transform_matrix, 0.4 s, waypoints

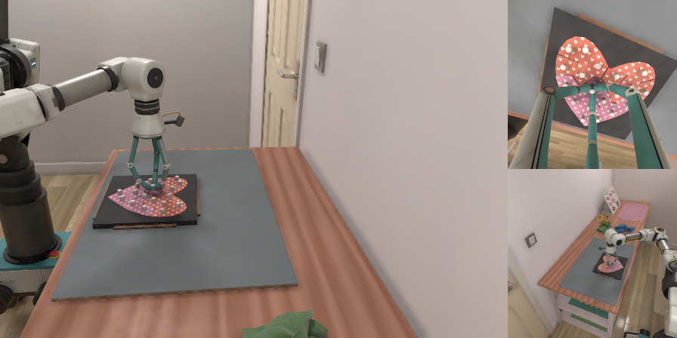R 508 -378 43, 0 0 -100, -17 -98 0, 7, tips 0 -10 199, 8 4 199, -9 5 199. Base. Camera 626 -1348 535, 14 90 -42, 99 -14 4
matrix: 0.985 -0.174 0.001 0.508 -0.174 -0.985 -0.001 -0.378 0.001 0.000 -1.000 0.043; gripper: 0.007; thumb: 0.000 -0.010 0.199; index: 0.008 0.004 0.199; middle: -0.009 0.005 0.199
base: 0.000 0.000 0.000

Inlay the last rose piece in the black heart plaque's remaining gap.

matrix: 0.986 -0.169 0.001 0.509 -0.169 -0.986 0.000 -0.378 0.001 0.000 -1.000 0.034; gripper: 0.000; thumb: 0.000 -0.001 0.196; index: -0.004 -0.002 0.194; middle: 0.004 -0.003 0.194
